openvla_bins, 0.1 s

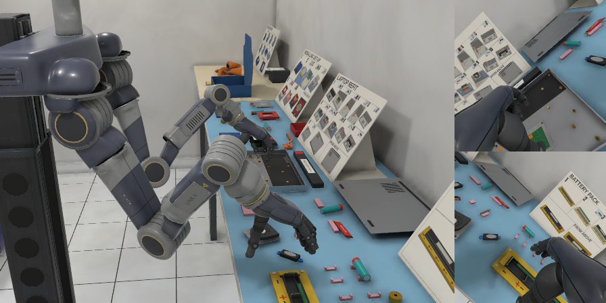R 102 190 919, 1 93 36, 96 -11 26, 96, tips 15 -12 123, 21 106 124, 4 106 125, -13 107 122, -28 104 102. L 88 24 1464, 3 94 35, -100 3 -2, 46, tips 15 -4 123, 15 -87 121, 6 -44 75, -10 -40 66, -21 -39 60. Base. Camera 620, 0 -93 -36

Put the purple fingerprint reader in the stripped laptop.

128 128 128 128 128 128 255 128 128 128 128 128 128 128 128 128 128 128 128 128 128 128 133 134 111 128 136 131 87 128 124 122 128 130 129 128 128 128 128 128 128 128 128 128 128 128 128
